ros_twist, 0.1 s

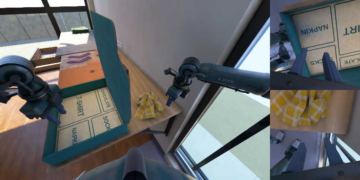R 472 -187 947, 12 5 -99, 69 -72 5, 39. L 347 292 998, 5 0 -100, 100 0 5, 34. Base. Head 0 41. Camera 113 0 1340, 75 0 -66, 0 -100 0

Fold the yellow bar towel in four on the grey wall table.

right_twist: {linear: {x: 0.060, y: -0.006, z: -0.050}, angular: {x: 0.03, y: -0.03, z: -0.62}}
right_gripper: {position: 0.039}
left_twist: {linear: {x: 0.000, y: 0.000, z: 0.000}, angular: {x: 0.00, y: 0.00, z: 0.00}}
left_gripper: {position: 0.034}
cmd_vel: {linear: {x: 0.000, y: 0.000}, angular: {z: 0.00}}
head: {pan: 0.00, tilt: 0.00}
